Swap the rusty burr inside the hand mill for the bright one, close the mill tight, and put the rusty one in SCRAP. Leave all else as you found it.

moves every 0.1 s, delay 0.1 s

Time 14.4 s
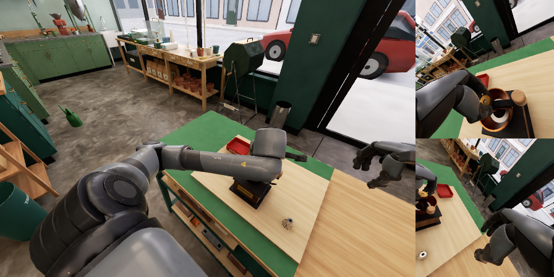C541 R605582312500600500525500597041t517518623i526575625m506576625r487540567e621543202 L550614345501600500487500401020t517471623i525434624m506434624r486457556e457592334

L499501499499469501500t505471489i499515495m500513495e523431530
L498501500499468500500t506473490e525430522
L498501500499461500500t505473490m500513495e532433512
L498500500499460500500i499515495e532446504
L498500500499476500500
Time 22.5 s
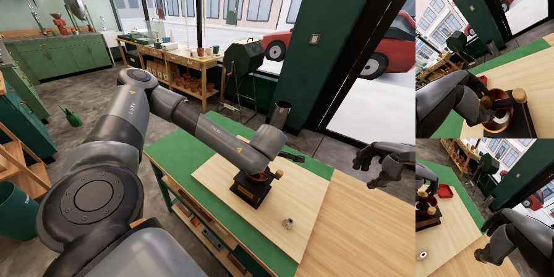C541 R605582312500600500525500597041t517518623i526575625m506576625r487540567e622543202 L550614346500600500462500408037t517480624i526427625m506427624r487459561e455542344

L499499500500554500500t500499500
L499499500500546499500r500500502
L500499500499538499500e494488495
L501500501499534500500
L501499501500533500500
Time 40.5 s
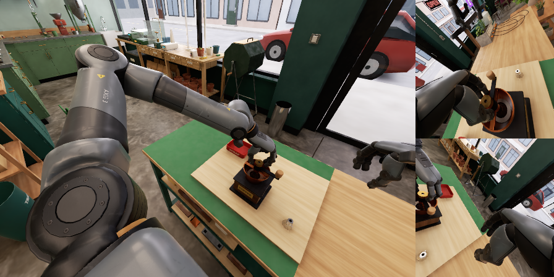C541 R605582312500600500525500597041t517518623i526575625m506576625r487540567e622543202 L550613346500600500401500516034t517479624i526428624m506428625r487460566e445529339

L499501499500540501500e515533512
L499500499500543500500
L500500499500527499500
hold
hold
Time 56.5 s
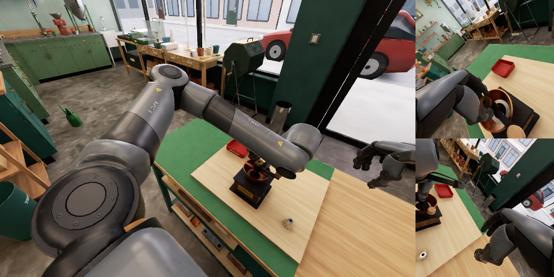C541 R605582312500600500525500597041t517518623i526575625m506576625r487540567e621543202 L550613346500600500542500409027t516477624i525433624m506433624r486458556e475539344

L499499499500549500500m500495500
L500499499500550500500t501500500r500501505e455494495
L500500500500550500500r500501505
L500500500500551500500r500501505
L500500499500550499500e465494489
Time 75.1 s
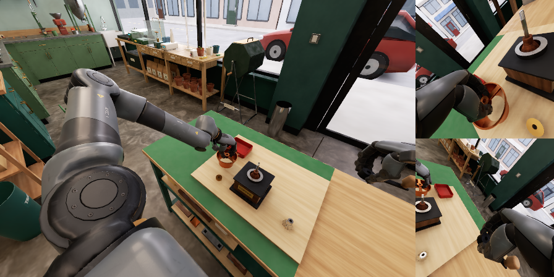C541 R605582312500600500526500597017t516531622i525566624m506564623r486543557e621542202 L524640378500600500409500458015t517468623i525436624m506437624r487458557e434541337

L500508499
L500503499
hold
hold
Lt501490497i500506499m500504498
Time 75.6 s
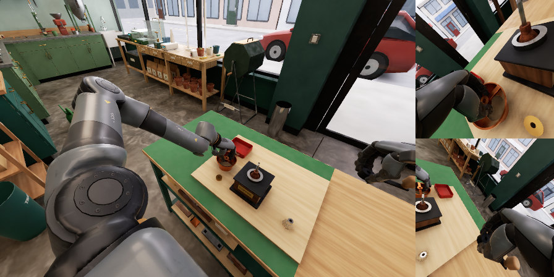C541 R605582312500600500526500597017t517531622i525566624m506563623r486543557e622542202 L524645378501600500409501458015t517468623i525436624m506437624r487458557e435545338

Lt500496499i500502499m500502499
Lt500501500i500499500m500499500
Lt500501500i500499500m500499500
Lt500502500i500498500m500498500
Lt500502500i500498500m500497500
Lt500506500i501494500m500493500r500501501
Lt500507500i501494500m500493500r500501505
L500500500t500506500
Lr500501506
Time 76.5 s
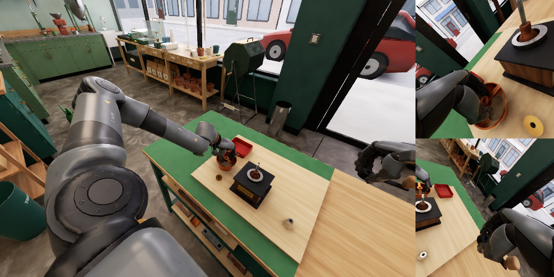C541 R605582312500600500526500597017t517531622i525566624m506563623r486543557e621542202 L524645378500600500409500458029t517475623i526429624m506430624r487459558e435545338

L500499500t500502500r500501505
L500492500
L500484499m500499501r500500503
L503474495e498481496
L507467490e497480495
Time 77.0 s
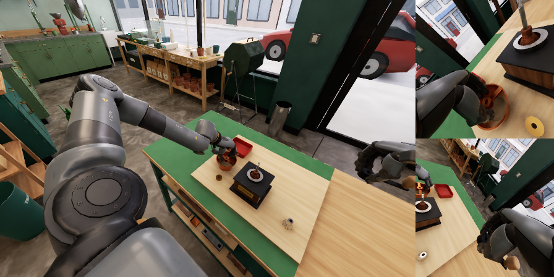C541 R605582312500600500526500597017t517531622i525566624m506563623r486543557e621542202 L524642378500600500409500458034t517479623i526428624m506428624r487460566e434543337

L514466482
L520468474
L523469471
L523469471
L523469471
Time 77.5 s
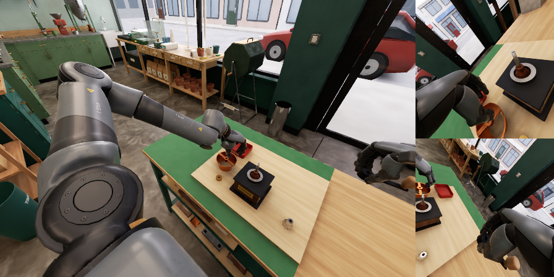C541 R605582312500600500526500597017t517531622i525566624m506563623r486543557e622542202 L532625368500600500409500458035t517479623i526428624m506427625r487460567e432536335

L523470471
L522470471
L522470471
L520478474e514492504
L518487478e515494505
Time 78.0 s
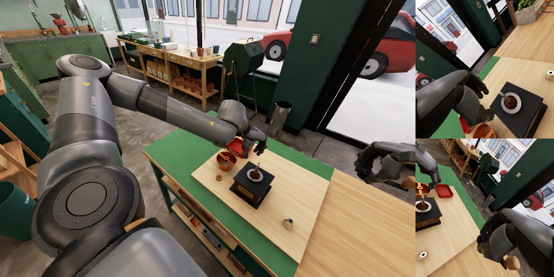C541 R605582312500600500526500597017t517531622i525566624m506563623r486543557e622542202 L545608352500600500410501457035t517479623i526428624m506427625r487460567e436532336

L511500487e511499504
L503511497
L499510500
hold
L499500500
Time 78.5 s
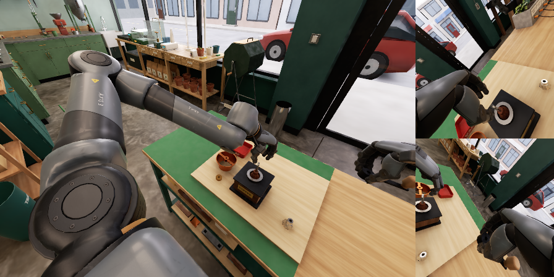C541 R605582312500600500526500597017t517531622i525566624m506563623r486543557e621542202 L550607345500600500409500458035t517479623i526427624m506427625r487460567e440531338

hold
L500501500
L500507500
L500515500
L500524499
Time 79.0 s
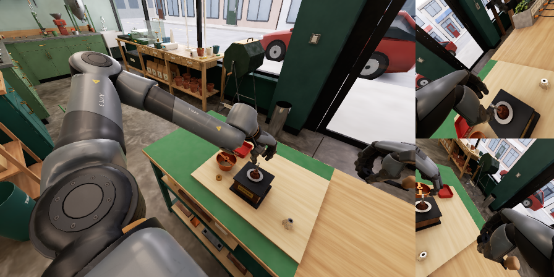C541 R605582312500600500526500597017t517531622i525566624m506563623r486543557e621542202 L550609346500600500409500458035t517479623i526427624m506427625r487460567e441532338

L500530498
L500530499
L500525499
L500521500500500500500
L500516500
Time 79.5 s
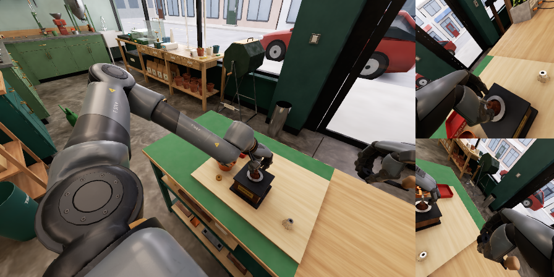C541 R605582312500600500526500597017t517531622i525566624m506563623r486543557e621542202 L550623345500600500409500458035t517479623i526427624m506427625r487460567e444539341

L499509500
hold
hold
hold
Lt500495501i500504501m500506500
Lt500490501i499510501m500512500
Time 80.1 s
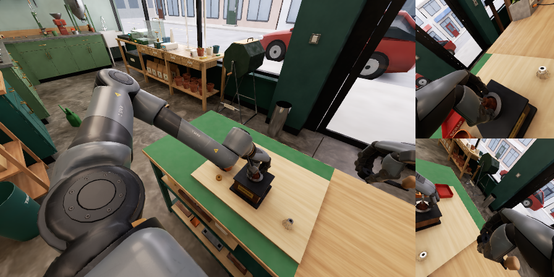C541 R605582312500600500526500597017t517531622i525566624m506563623r486543557e622542202 L550628345500600500409500458035t517479623i526428624m506427625r487460567e445542342

Lt500489500i499511500m500512500
Lt500497499i500503499m500502499
Lt500491497i500505498m500504498r500500498
Rt505533485i498478491 Lt500497500i500503500m500502500r500500499
Lt500496500i500503500m500504500
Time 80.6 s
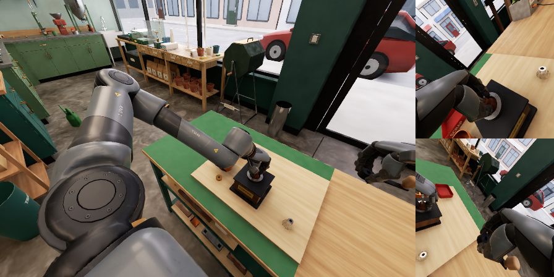C541 R605582312500600500526500597017t517531622i525566624m506563623r486543557e621542202 L550627345500600500409500458016t517469623i525437624m506437624r487460567e445542342

Lt501492498i500504499m500505498r500500498
Lt501487496i500506498m500507497r500500497
Rt505535483i498478491 Lt501487495
L500495499t501487495i499507498m500507497r500500497
L501487499t501487496r500500497
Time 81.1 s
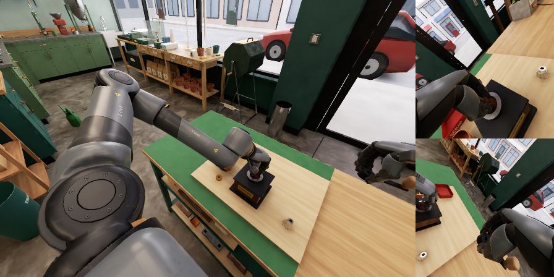C541 R605582312500600500526500597017t517531622i525566624m506563623r486543557e622542202 L550627345500600500409500458009t517466623i525440624m506440624r487460563e445542342

L501477500t501488496e496485497
Rt506536482m500484491 L500468500r500500497e494479494
L500463499
L500461499
L500462502r500499498
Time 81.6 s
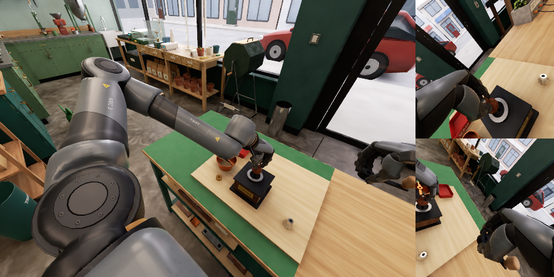C541 R605582312500600500526500597017t517531622i525566624m506563623r486543557e622542202 L550614345500600500409500458009t517466623i525441624m506440624r487460559e442534339

Ri498477490m500483491 L499465507500498500500
L497478520500494500500
L497499536500490500500r500499499
L496514546500487500500
L496520549500486500500
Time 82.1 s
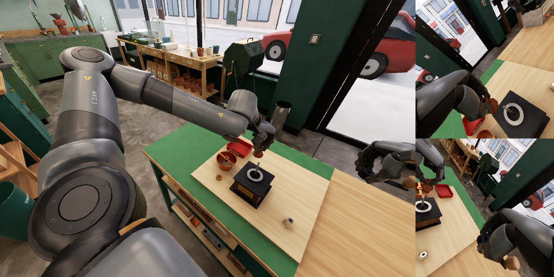C541 R605582312500600500526500597017t517531622i525565623m506563622r486543557e622542202 L549601354500600500413501450009t517466623i525441624m506440624r487458557e439530337

L495521548500486500500
L495522547500486500500e514506507
L496524545500487500500
L496525544501487500500
R500500500 L496528544501487500500
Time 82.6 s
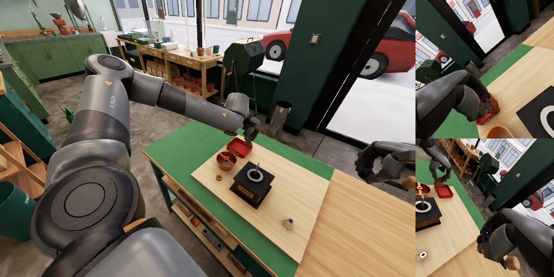C541 R605582312500600500526500597017t517531622i525565623m506563622r486543557e622542202 L546614380500600499429499429009t517466623i525441624m506440624r487458557e446534341

L496529543501488500500
L496530540501488499500
L497530535500489499500
L498528525500493500500
L499524511501497500500
